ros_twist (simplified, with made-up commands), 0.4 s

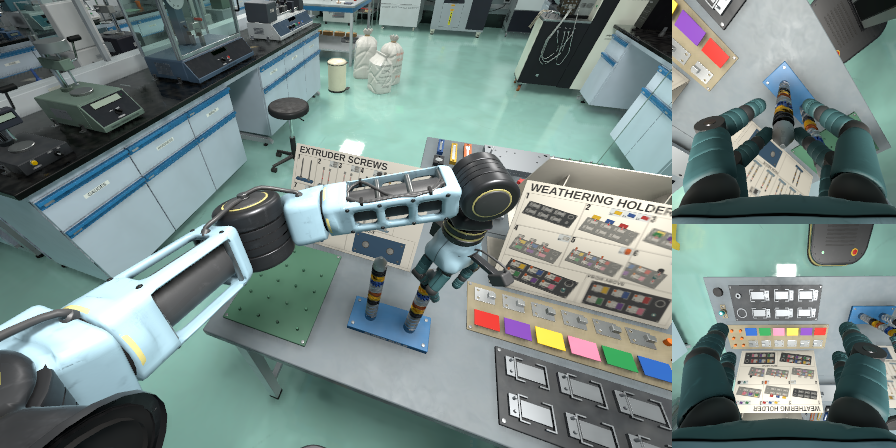R 359 -428 432, 0 0 -100, 0 100 0, 112, tips 19 -66 131, 19 66 131, -19 66 131, -19 -66 131. L 454 -68 245, -1 -2 -100, -75 66 -1, 37, tips 19 27 131, 19 -26 131, -19 -19 131, -19 18 131. Base. Head 19 46. Camera 130 22 686, 66 23 -72, 32 -95 0

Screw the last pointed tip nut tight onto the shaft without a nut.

right_twist: {linear: {x: 0.000, y: 0.000, z: 0.000}, angular: {x: 0.00, y: 0.00, z: 0.00}}
right_gripper: {position: 0.112}
right_thumb: {thumb_x: 0.000, thumb_y: 0.000, thumb_z: 0.000}
right_index: {index_x: 0.000, index_y: 0.000, index_z: 0.000}
right_middle: {middle_x: 0.000, middle_y: 0.000, middle_z: 0.000}
right_ring: {ring_x: 0.000, ring_y: 0.000, ring_z: 0.000}
left_twist: {linear: {x: -0.008, y: 0.038, z: 0.001}, angular: {x: -0.01, y: 0.00, z: -2.21}}
left_gripper: {position: 0.037}
left_thumb: {thumb_x: 0.000, thumb_y: 0.000, thumb_z: 0.000}
left_index: {index_x: 0.000, index_y: 0.000, index_z: 0.000}
left_middle: {middle_x: 0.000, middle_y: -0.007, middle_z: 0.006}
left_ring: {ring_x: 0.000, ring_y: 0.011, ring_z: 0.007}
cmd_vel: {linear: {x: 0.000, y: 0.000}, angular: {z: 0.000}}
head: {pan: 0.00, tilt: 0.00}
